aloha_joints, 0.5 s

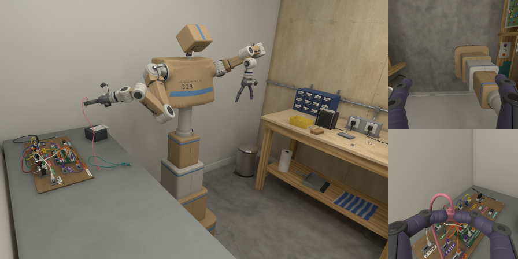R joints 47 3 59 129 69 0 28, 29 -680 392, -64 -71 -29, -69 70 -18, 6, tips 0 -16 130, 0 7 130. L joints 130 40 -104 124 -83 32 -98, 313 263 379, 0 0 -100, 0 -100 0, 126, tips 0 75 146, 0 -74 147. Torso joints 717. Base. Camera 1398 -1025 814, -72 58 -38, 61 79 6
[2.269, 0.705, -1.821, 2.164, -1.456, 0.552, -1.716, 1.00, 0.000, 0.075, 0.146, 0.000, -0.074, 0.147, 0.813, 0.057, 1.030, 2.249, 1.204, -0.007, 0.487, 0.05, 0.000, -0.016, 0.130, 0.000, 0.007, 0.130, 0.717, 0.000, 0.000, 0.000]

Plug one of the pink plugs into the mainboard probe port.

[2.269, 0.704, -1.821, 2.163, -1.456, 0.552, -1.716, 1.00, 0.000, 0.075, 0.146, 0.000, -0.074, 0.147, 0.890, 0.223, 1.070, 2.320, 1.210, 0.208, 0.732, 0.00, 0.000, 0.001, 0.119, 0.000, -0.017, 0.111, 0.717, 0.000, 0.000, 0.000]
